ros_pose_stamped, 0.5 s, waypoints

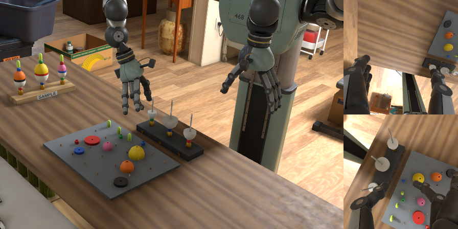R 469 -201 177, -13 44 -89, 96 28 0, 52, tips 0 -35 145, 23 102 129, 0 34 147, -23 103 129. L 528 189 345, 0 0 -100, 0 -100 0, 126, tips 0 76 145, 23 -74 147, 0 -74 147, -23 -74 147. Base. Camera 1559 604 844, -75 -47 -46, -57 82 8
right_pose: {position: {x: 0.4693, y: -0.2008, z: 0.1770}, orientation: {x: -0.582, y: -0.778, z: -0.143, w: 0.189}}
right_gripper: {position: 0.0519}
right_thumb: {thumb_x: 0.0000, thumb_y: -0.0355, thumb_z: 0.1451}
right_index: {index_x: 0.0230, index_y: 0.1023, index_z: 0.1291}
right_middle: {middle_x: 0.0000, middle_y: 0.0341, middle_z: 0.1467}
right_ring: {ring_x: -0.0230, ring_y: 0.1029, ring_z: 0.1290}
left_pose: {position: {x: 0.5284, y: 0.1890, z: 0.3453}, orientation: {x: -1.000, y: 0.000, z: 0.002, w: 0.001}}
left_gripper: {position: 0.1261}
left_thumb: {thumb_x: 0.0000, thumb_y: 0.0757, thumb_z: 0.1449}
left_index: {index_x: 0.0230, index_y: -0.0741, index_z: 0.1465}
left_middle: {middle_x: 0.0000, middle_y: -0.0740, middle_z: 0.1465}
left_ring: {ring_x: -0.0230, ring_y: -0.0740, ring_z: 0.1465}
base: {forward: 0.0000, left: 0.0000, turn_left: 0.000}

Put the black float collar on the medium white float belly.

right_pose: {position: {x: 0.6507, y: -0.1249, z: 0.1204}, orientation: {x: -0.747, y: -0.649, z: -0.108, w: 0.096}}
right_gripper: {position: 0.0527}
right_thumb: {thumb_x: 0.0000, thumb_y: -0.0359, thumb_z: 0.1452}
right_index: {index_x: 0.0230, index_y: 0.1022, index_z: 0.1293}
right_middle: {middle_x: 0.0000, middle_y: 0.0343, middle_z: 0.1467}
right_ring: {ring_x: -0.0230, ring_y: 0.1028, ring_z: 0.1293}
left_pose: {position: {x: 0.5273, y: 0.1895, z: 0.3457}, orientation: {x: -1.000, y: 0.000, z: 0.002, w: 0.000}}
